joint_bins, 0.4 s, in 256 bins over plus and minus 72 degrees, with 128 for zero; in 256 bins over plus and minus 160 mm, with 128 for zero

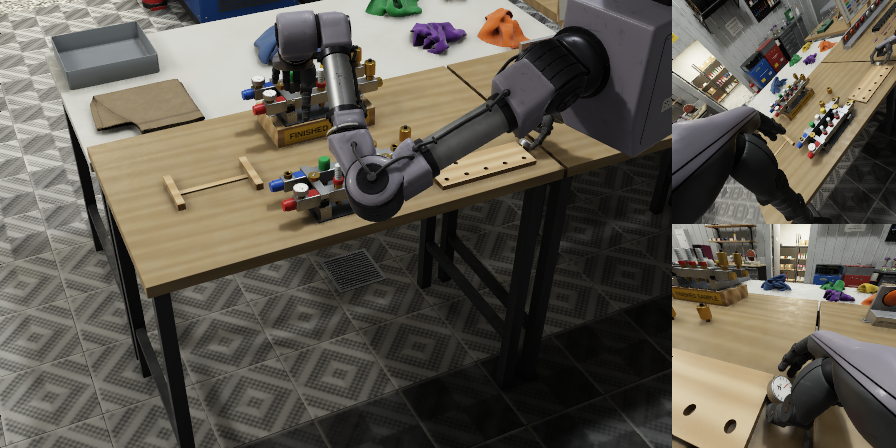R joints 5 25 70 61 -37 -2, 503 -391 29, 16 52 -84, 96 -29 0, 48, tips 15 16 124, 23 79 125, 5 79 125, -11 40 66, -27 38 60. L joints 23 63 119 80 -86 -3, 480 400 458, 0 0 -100, -82 57 0, 96, tips 15 12 123, 26 -105 124, 5 -106 125, -16 -106 122, -40 -102 103. Torso joints 704. Base. Camera -735 1338 1335, 61 -51 -61, -65 -76 -1

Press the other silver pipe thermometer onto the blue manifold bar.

129 128 125 130 128 125 90 128 133 128 128 121 128 128 122 128 128 128 129 128 128 128 128 128 128 128 128 128 255 128 128 128 128 128 128 128 128 128 128 128 128 128 128 128 128 128 128 128
